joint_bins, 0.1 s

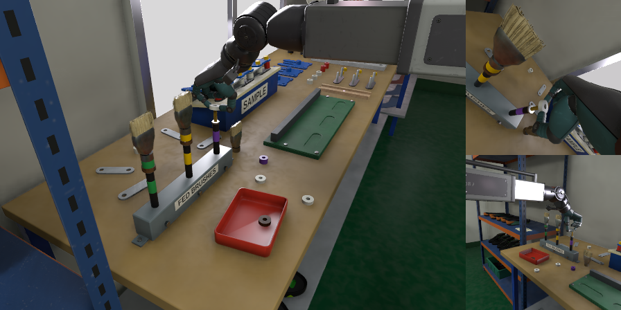R joints 2 86 119 -14 -49 -1, 758 -59 164, 0 -25 -97, 100 0 0, 4, tips 17 30 104, 18 66 105, 7 33 78, -8 29 70, -17 31 62. Torso joints 702. Camera 382 533 480, 42 -74 -53, -87 -49 0

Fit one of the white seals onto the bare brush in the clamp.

128 128 128 128 128 128 0 128 128 128 128 128 128 128 128 128 128 128 128 128 128 128 128
